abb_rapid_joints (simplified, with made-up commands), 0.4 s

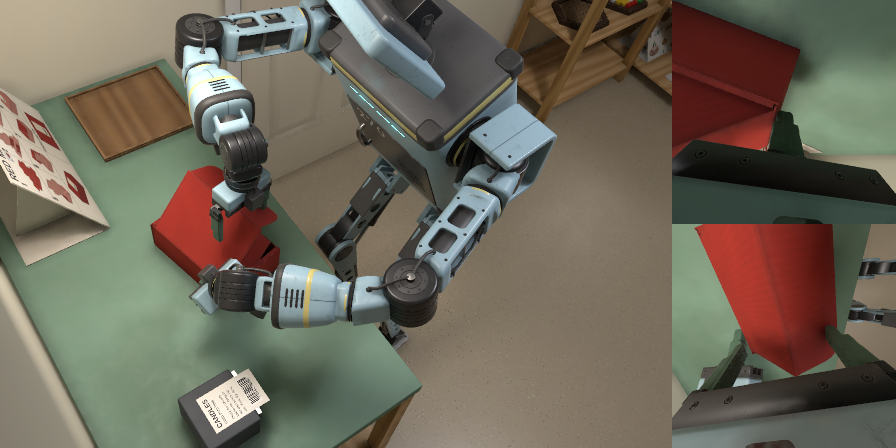R joints 123 16 -89 94 -85 91 -21, 487 -19 1000, 4 0 -100, -99 -15 -4, 110. L joints 110 22 -98 70 -58 54 -43, 594 13 893, -4 -63 -78, 97 16 -18, 0. Torso joints 417. Base. Camera 934 648 2128, -43 -39 -81, -77 62 11
T_ROB_R: MoveAbsJ [123.1,15.9,-89.5,93.7,-84.6,91.5,-21.0], v10, fine, tool0;
T_ROB_R: g_MoveTo 110.0;
T_ROB_L: MoveAbsJ [110.2,21.7,-97.9,69.5,-58.2,54.3,-42.5], v10, fine, tool0;
T_ROB_L: g_MoveTo 0.0;
Set_torso [416.6];
Set_base [0.0,0.0,0.0];

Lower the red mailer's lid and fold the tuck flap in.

T_ROB_R: MoveAbsJ [121.1,16.8,-92.0,96.9,-92.6,86.2,-18.6], v80, fine, tool0;
T_ROB_L: MoveAbsJ [110.1,21.7,-97.9,69.4,-58.2,54.3,-42.6], v10, fine, tool0;
